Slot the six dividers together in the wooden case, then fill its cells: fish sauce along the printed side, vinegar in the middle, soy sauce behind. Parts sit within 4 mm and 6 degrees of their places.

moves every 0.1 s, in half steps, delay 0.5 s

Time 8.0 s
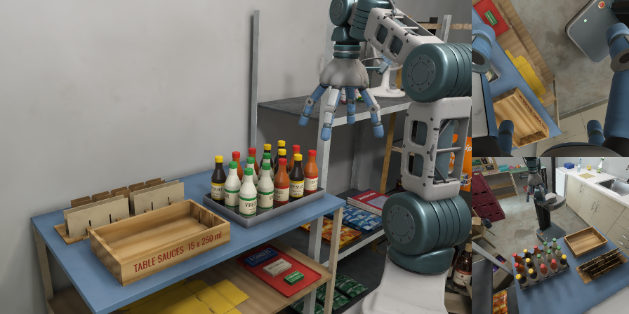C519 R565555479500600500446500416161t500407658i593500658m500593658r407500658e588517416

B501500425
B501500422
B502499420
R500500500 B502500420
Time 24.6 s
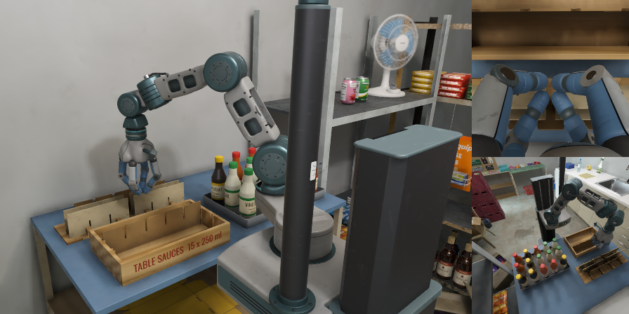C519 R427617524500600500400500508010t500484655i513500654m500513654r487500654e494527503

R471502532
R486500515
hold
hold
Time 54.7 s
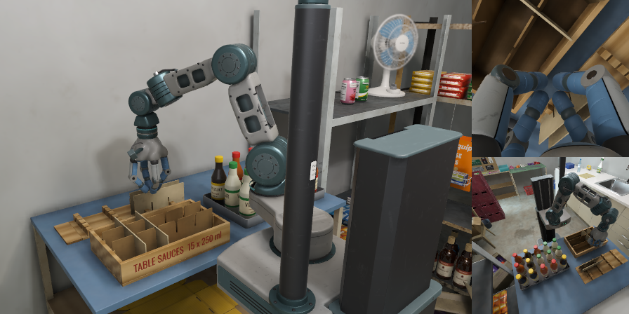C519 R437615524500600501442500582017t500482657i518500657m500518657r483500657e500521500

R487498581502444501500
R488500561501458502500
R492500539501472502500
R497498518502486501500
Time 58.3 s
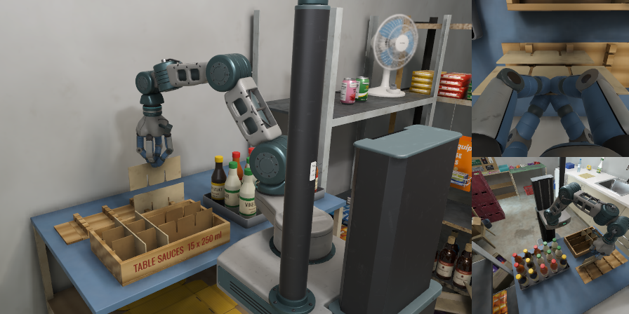C519 R436606549500600501400500509002t500490655i510500655m500510656r489500656e496528514

R522502446497562497500
R521502450497562497500
R520502447497562497500
R521502445497562495500e522492485
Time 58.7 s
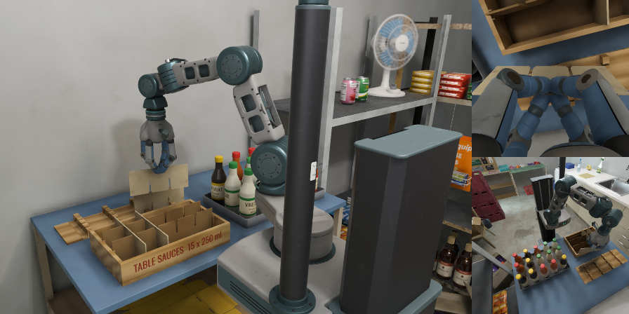C519 R441606536501600500407501537001t500490655i510500655m500510656r489500656e503523507

R522502448499562496500
R521504450499562496500
R520504447497562495500
R520502447497560495500
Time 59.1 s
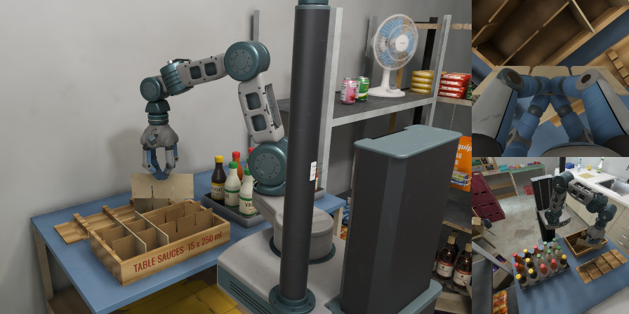C519 R446607524502600498434502575001t500490655i510500655m500510656r489500656e508520501

R519502458497550495500
R514502469499536496500
R507500483499520496500
Ri462499468m500462467r540499465
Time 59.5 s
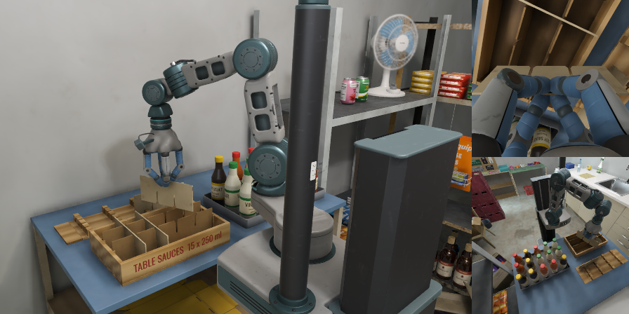C519 R450608513503600497474504596001t500490655i510500655m500510656r489500656e513518497

hold
hold
R499506502501500498500
R498514501503500495500
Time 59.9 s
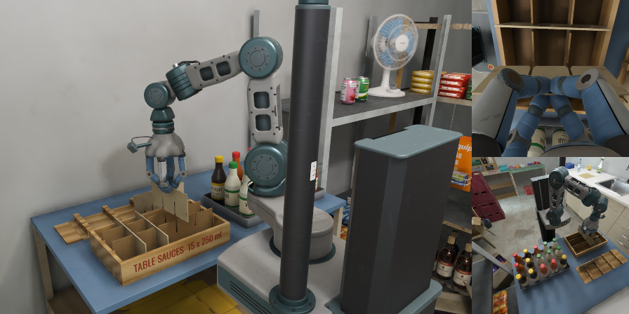C519 R454608504505600495507505600001t500490655i510500655m500510656r489500656e516517494

R498524499
R499528498
R502530501t500525483i463499468r540499464
R501526502
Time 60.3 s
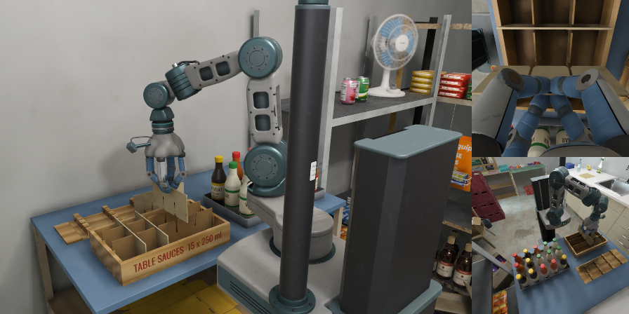C519 R454608504505600494508505600001t500490655i510500655m500510656r489500656e516517493

R497518503
R497508505i463499468m499462467r540499465
R497506503501500502500i463499468m499462467r540499465
R500506500503500503500i463499468m499462467r540499465
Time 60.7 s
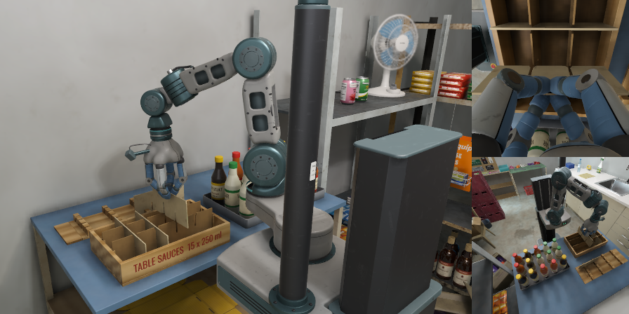C519 R454613504508600496508504600001t500490655i510500655m500510656r489500656e513517494

R503508497505500503500i463499468m499462467r540499465
R503512495507500506500i463499468m499462467r540499465
R503514495507500506500i462499468m499462467r540499465
R505512495505500505500i462499467m499462466r540499464
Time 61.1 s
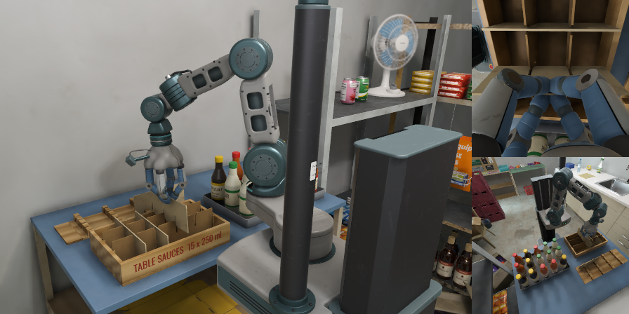C519 R453617505508600496508504600001t500490655i510500655m500510656r490500656e510518494

R503508497i462499467m499462466r540499464
Ri462499467m499461466r540499464
Ri462499467m499461466r540499464
Ri462499467m499461466r540499464
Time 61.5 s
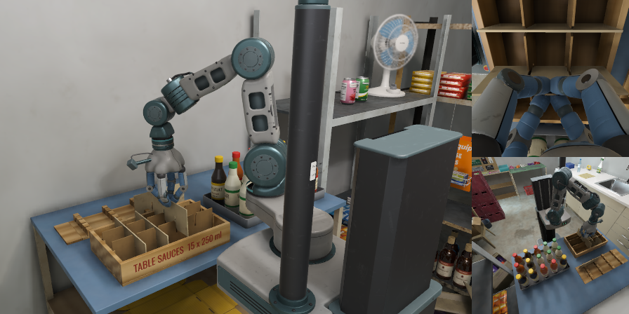C519 R454619504505600499508500600001t500490655i510500655m500510656r490500656e512517493

R500502500i462499467m499461466r540499464
R502516499502500501500i462499467m499461466r540499464
R502532499i462499467m499461466r540499464
R501542498i462498467m499461466r540499464
R500542500i462498467m499461466r540499464
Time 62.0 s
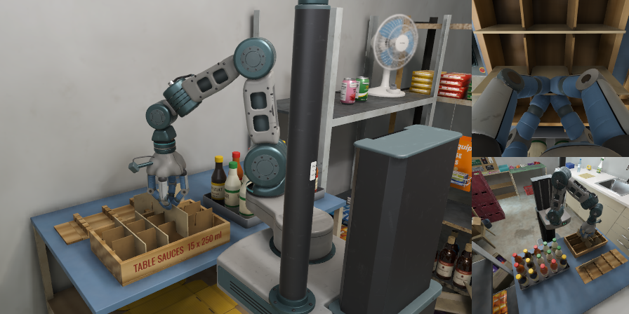C519 R454620504503600501508499600002t500490655i510500656m500510656r490500656e513517493

R500532500i462498467m499461466r540498464
R502518501t500519488i469499477m499469476r532499475
R500508500t500507496i489499493m500488493r512499493
R500504500t500499500i501500500m500501500r499500500
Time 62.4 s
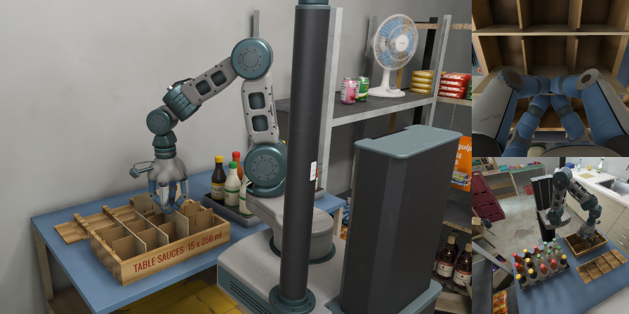C519 R454625504503600502508498600002t500490655i510500656m500510656r490500656e511517493

Rt500497500i503500500m500503500r497500500
Rt500495500i505500500m500505500r495500500
Rt500491501i509500501m500510500r491500500
Rt500489502i510500501m500511501r489500501
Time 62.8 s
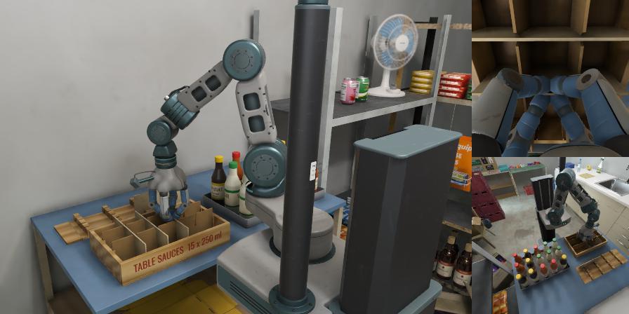C519 R454631503503600502508498600002t500489655i511500656m500511656r489500656e506518493

Rt500494502m500507501r493500501
Rt500498501i503500501m500502501r497500501
hold
Rr501500500
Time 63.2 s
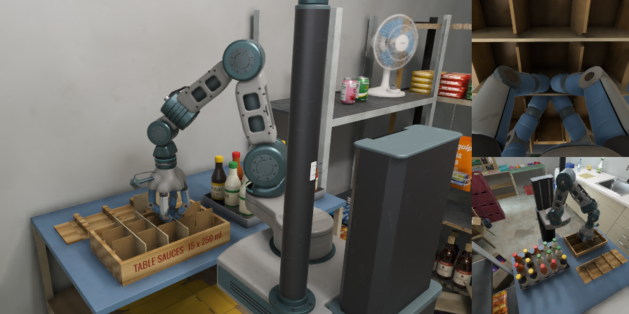C519 R454631503503600502508498600011t500485656i515500656m500515656r485500656e506518493

hold
hold
R500488500
R500472500
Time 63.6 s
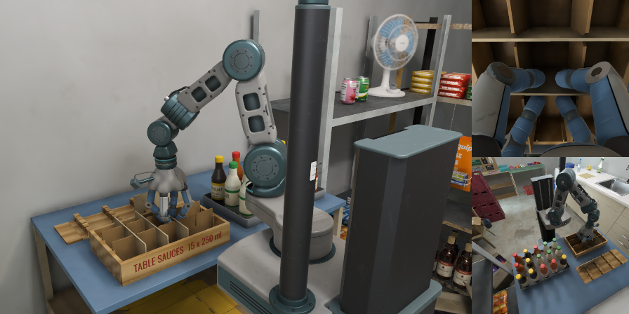C519 R454631503503600502508498600027t500477657i522500657m500523657r477500657e506518494

R500452500
R499442504500498500500
R493450519500488500500
R486466538498474499500t500504500i496500500m500496500r504500500
R479480555498458499500t500507497i489500496m500489496r510500496
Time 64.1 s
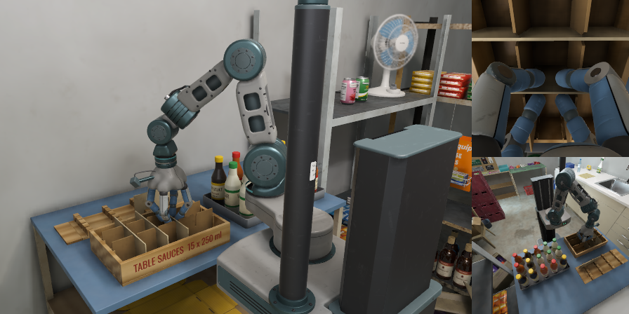C519 R454630503503600502508498600027t500477658i522500658m500523658r478500657e507518493

R477488564498446499500t500503500i497500500m500497500r503500500
R476492566498442499500t500508496i487500494m500487494r512500494
R476494566498440501500t500498501i502500501m500502501r497500501
R476494566499438502500t500498502i503500502m500504502r497500502
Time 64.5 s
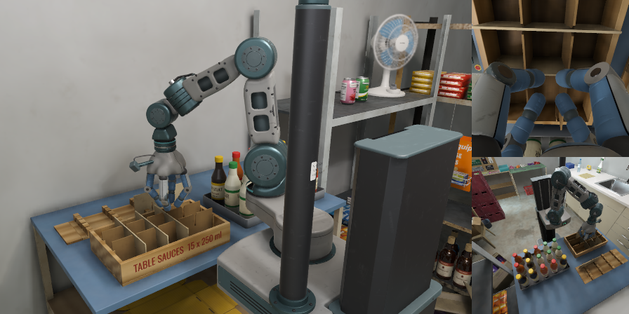C519 R453619506502600502502498600026t500477658i523500658m500523658r478500657e513517493

R476494566499438502500t500496502m500506503
R474494566499440502500t500499501
R476496566499440502500
R476496566501438502500i501500500
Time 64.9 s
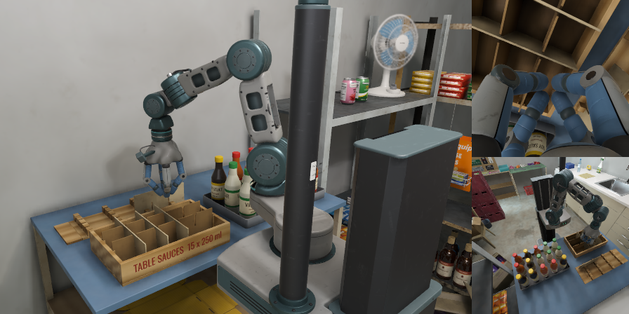C519 R448616519502600500463500593009t500485655i513500655m500513655r487500654e509518498

R474498566502438501500
R474498566502440501500
R476498562499442502500
R483498549499454502500
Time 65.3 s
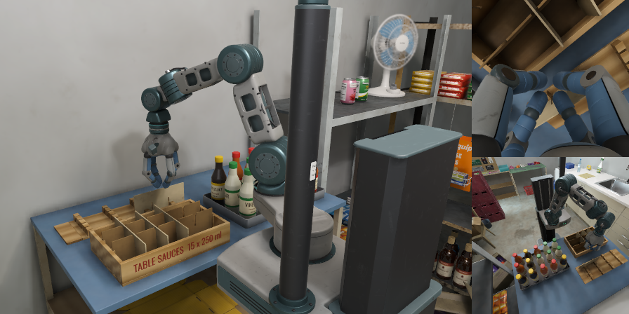C519 R443615534501600499426501567018t500481657i518500658m500518657r482500657e504522505

R489498534502468501500
R494498515502484501500
R497500503
hold
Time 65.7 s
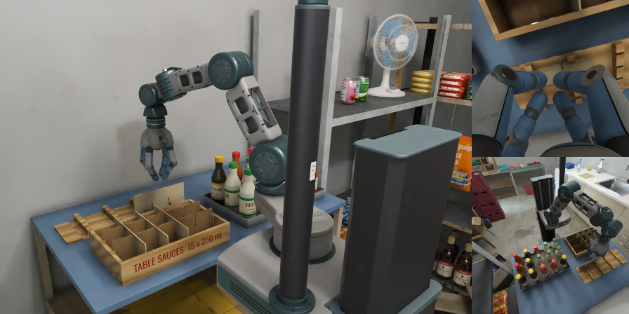C519 R438614548500600499404501528018t500481658i518500657m500518657r482500658e497527512

hold
R503518495
R508536492
R506550493
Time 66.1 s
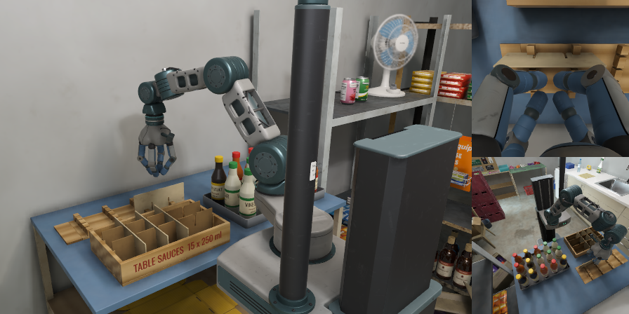C519 R436614554500600499400500508018t500481658i518500657m500518657r482500658e494530516

R503554495
R502548499
R502538501
R500524500
R500516500t500505500i495500500m500495500r505500500e501508504
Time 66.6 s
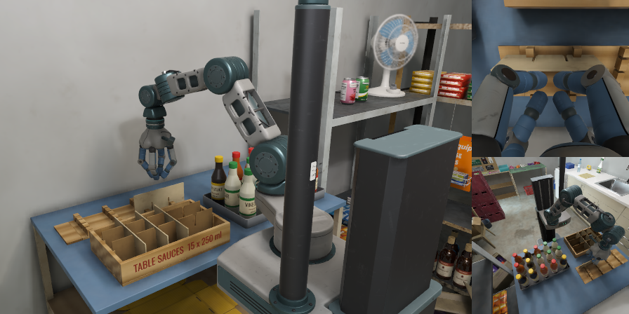C519 R436618553500600500400500508018t500481658i518500657m500518657r482500658e494531516

R500508500e503506503
R502504501t500505500i495500500m500495500r505500500e502500501
Rt500505500i495500500m500495500r505500500
Rt500501499i498500499m500498499r502500499
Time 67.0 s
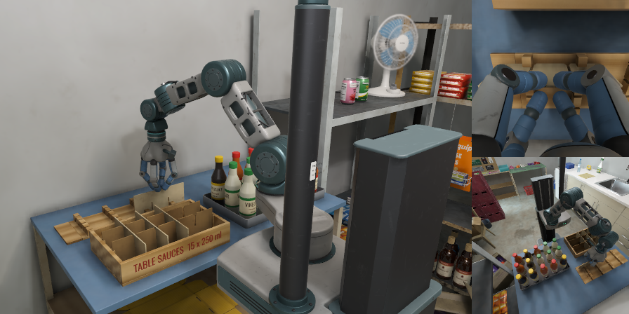C519 R437628553500600500400500508018t500481658i518500657m500518657r482500658e492533518

R500502500t500512493i482500489m500482489r519500489
Rt500523484i467500474m500466474r534500474
Rt500529478i458500463m500458463r542500463
Rt500527480i460500466m500460465r540500465
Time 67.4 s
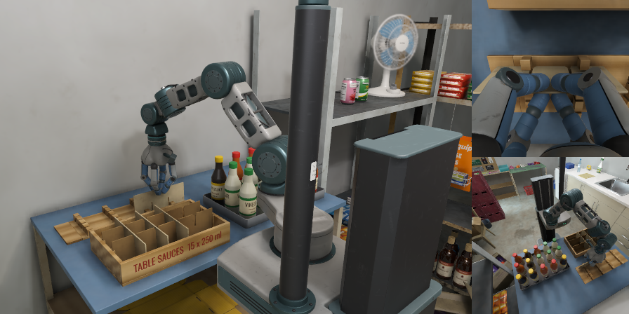C519 R437630553500600500400500508010t500486658i515500658m500514658r485500658e492534518

R500492500t500526481i461500467m500461466
R500480500
R501460498
R503436495
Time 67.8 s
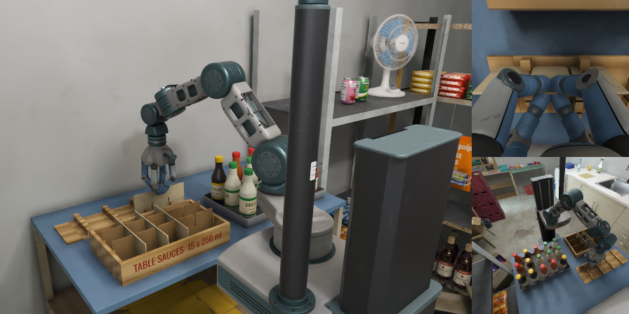C519 R437631553500600500400500508004t500489656i511500656m500511656r489500656e492534518

R515424481
R529426462
R538442450501506498500
R540462449501514498500
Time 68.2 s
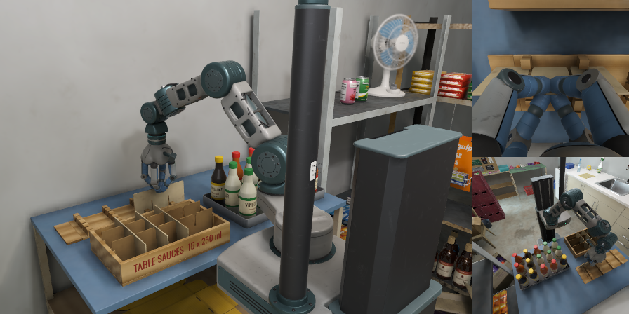C519 R437629553500600500400500508002t500490655i510500655m500511656r489500656e492533518

R537478454499528498500
R532486459499546498500
R529492462499556498500
R529494462497560497500e531490485
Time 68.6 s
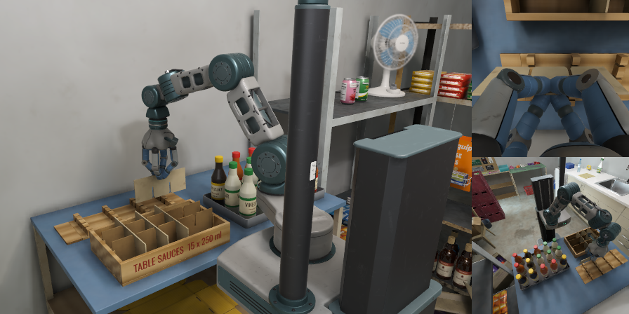C519 R440614548499600500400499508002t500490655i510500655m500511656r489500656e499527513

R528494464497560497500
R529496466499560498500
R526498463499560498500
R527498462497560497500
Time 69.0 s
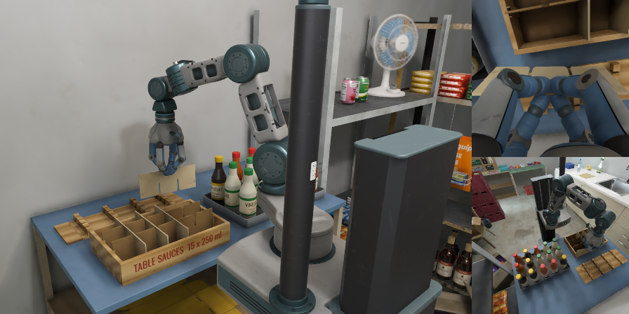C519 R448608538500600500404500529002t500490655i510500655m500511656r489500656e508521506

R530498464497560495500
R528500464497560495500
R528502464499560496500t500525482i462500467
R528502464500560494500
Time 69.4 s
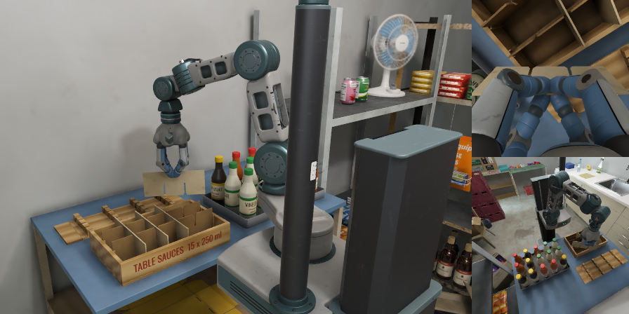C519 R454607531502600499426502567002t500490655i510500655m500511656r489500656e515519502

R525502467498556493500
R520504472497546495500
R515504483499530498500
R506502493501514498500
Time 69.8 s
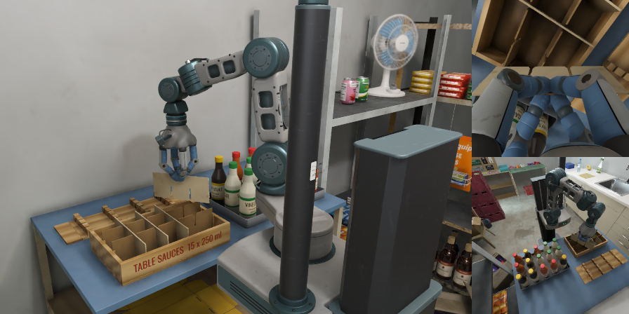C519 R460607522503600497463504593002t500490655i510500655m500511656r489500656e520517498

hold
hold
hold
R500506500
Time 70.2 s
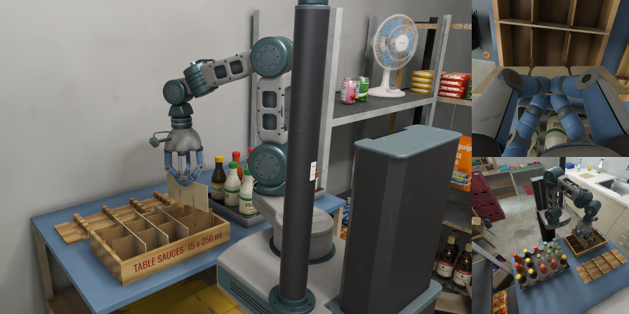C519 R465608515505600495502505600002t500490655i510500655m500511656r489500656e524516494

R500514500502498499500
R501522498
R501528498
R500530500
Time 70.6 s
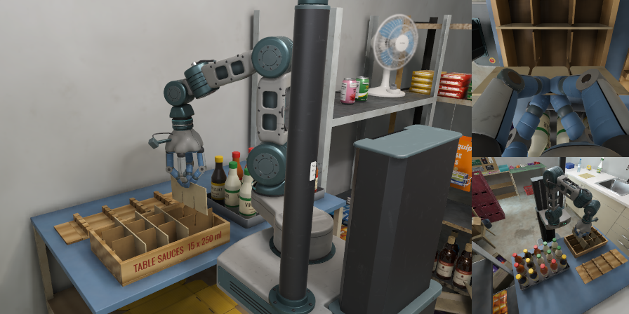C519 R466608515506600494509505599002t500490655i510500655m500511656r489500656e525516494

R499526502t500525483m500460465r540500464
R498516501
R497508505
R497506503501500502500
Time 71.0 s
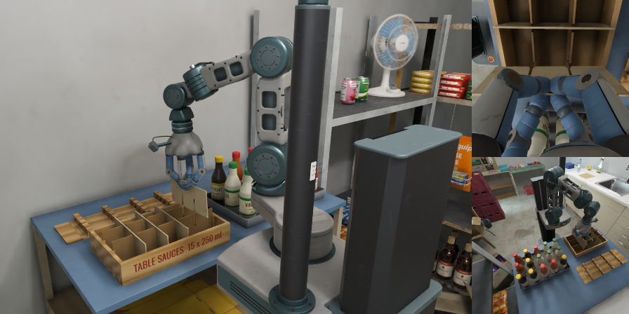C519 R466611514506600495508504600002t500490655i510500655m500511656r489500656e524516494

R499506502503500503500
R503508497505500505500
R503512495507500506500
R505514495507500506500
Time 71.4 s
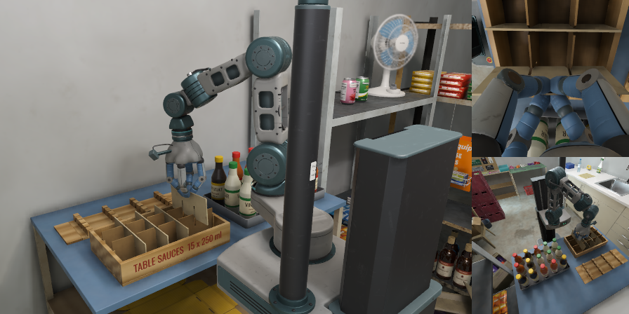C519 R466616515507600495508504600002t500490655i510500655m500510656r490500656e521517495

R505514495505500503500
R503508497503500503500
hold
hold
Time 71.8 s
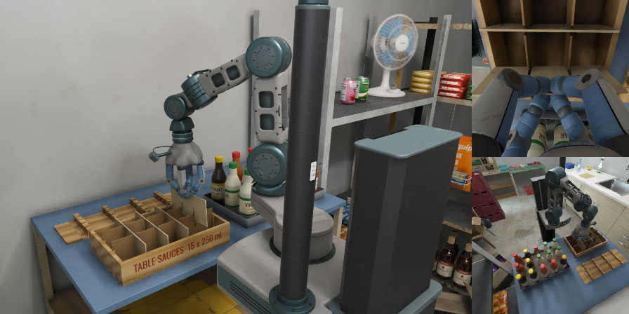C519 R466618515504600497508502600002t500490655i510500655m500510656r490500656e521517495

R502516499
R502534499500502500500
R501542498
R501542498
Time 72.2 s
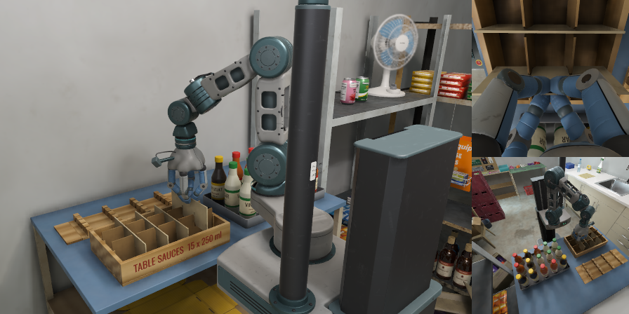C519 R466620514501600501508499600002t500490655i510500655m500510656r490500656e523516494

R500532500
R500520500t500519488i470501478m500468476r532500475
Rt500507496i489500494m500488493r512500493
R500502500t500499500i501500500m500501500r499500500
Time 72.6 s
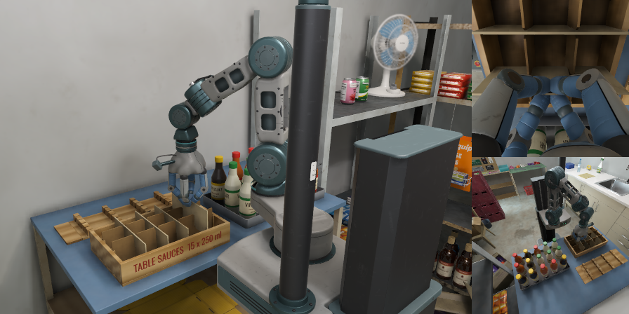C519 R467624514501600501508498600002t500490655i510500656m500510656r490500656e521517494

R500502500t500497500i503500500m500503500r497500500
Rt500496500i505500500m500505500r495500500
Rt500491500i509500500m500509500r491500500
Rt500489501i510500501m500510501r490500501
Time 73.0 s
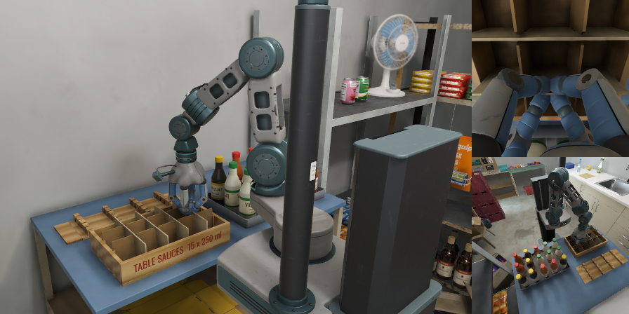C519 R467631514501600501509498600002t500490655i511500656m500510656r489500656e516517496

Rt500493501i507500501r493500501
Rt500498501i503500501m500503501r497500501
hold
hold
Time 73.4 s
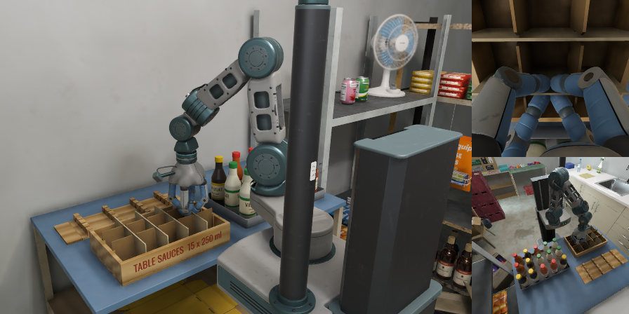C519 R467631514501600502509498600009t500486656i514500656m500514656r486500656e516517496

hold
R500486500
R502468501
R505440505e545496495
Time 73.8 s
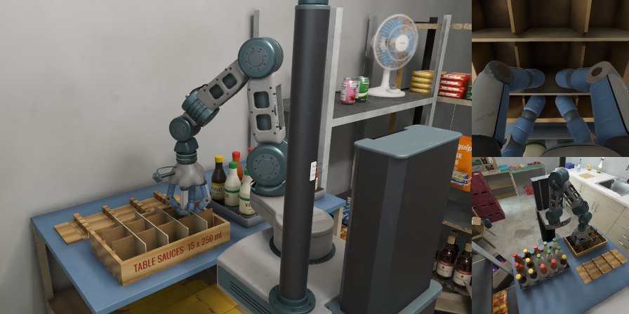C519 R467631514501600501509498600028t500477657i523500657m500523657r477500657e516517496

R510420511e557496494
R522412526
R533416542t500493500i506500500m500506500r494500500
R542430554i507500500m500507500r493500500
R546448560498496499500
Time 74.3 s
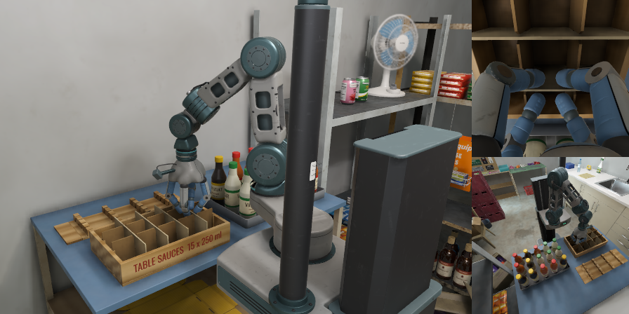C519 R467628514501600502509498600027t500477657i523500657m500523657r477500658e519517495

R542466552498474499500
R536478545499450498500m500501500r499500500
R531486539501440498500
R531488539500438500500
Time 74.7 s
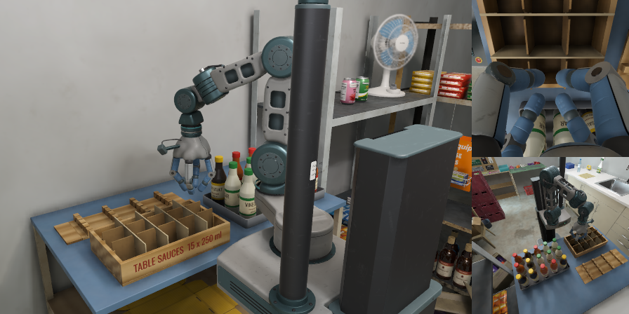C519 R471610519500600502508498600029t500476657i524500657m500524658r476500658e532516493

R531490539500436500500
R531492539500436500500
R531494539501436498500
R531494539501436498500
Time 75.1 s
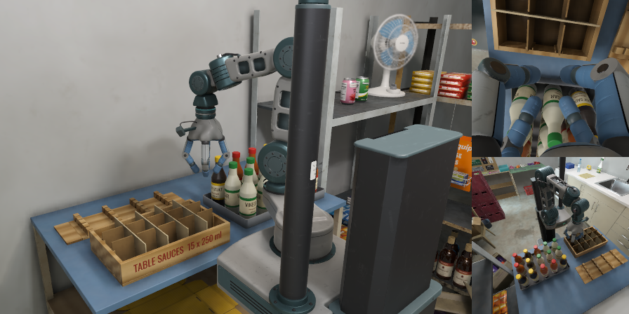C519 R480602530500600500489500599040t500470657i530500657m500530658r470500658e538516493

R531494539500436500500
R531496539500436500500
R531498539502436501500
R530500537502438501500
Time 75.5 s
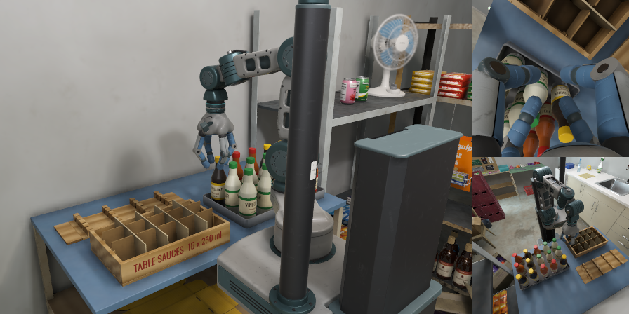C519 R486600538500600500445500584041t500470657i530500657m500530658r470500658e541516495

R527500532500448500500
R520500526501458498500
R510500515501476498500
hold
